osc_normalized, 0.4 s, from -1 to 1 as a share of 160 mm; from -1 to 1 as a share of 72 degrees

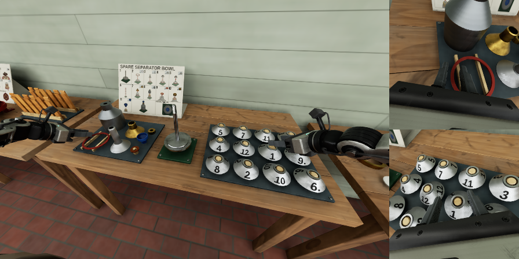R 554 -212 93, 62 45 -64, 59 -81 0, 57. L 461 631 39, 73 -21 -64, -27 -96 0, 26. Camera 123 20 445, 75 18 -63, 23 -97 0

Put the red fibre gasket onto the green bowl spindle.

[0.000, 0.000, 0.000, 0.000, 0.000, 0.000, -0.04, 0.002, -0.002, -0.053, 0.000, 0.000, 0.000, 0.52]
